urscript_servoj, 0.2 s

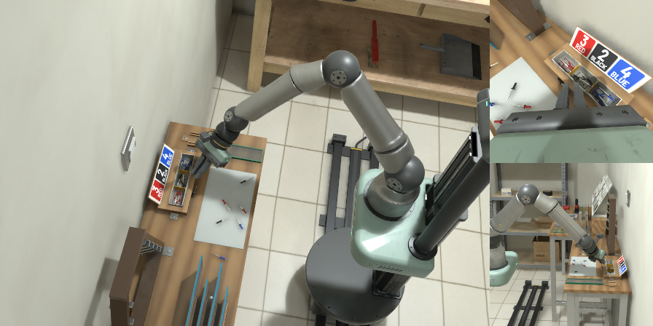R joints 30 42 29 103 51 24 -106, 655 44 62, 44 53 -72, 77 -64 1, 8. Torso joints 505. Camera 445 942 1659, 4 -52 -86, -98 -17 6
servoj([0.5191, 0.7326, 0.5010, 1.7928, 0.8916, 0.4270, -1.8579])
rq_move(236)
set_torso([0.505])

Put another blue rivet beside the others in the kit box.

servoj([0.6345, 0.7202, 0.7260, 1.9663, 1.1201, 0.0733, -1.9101])
rq_move(224)
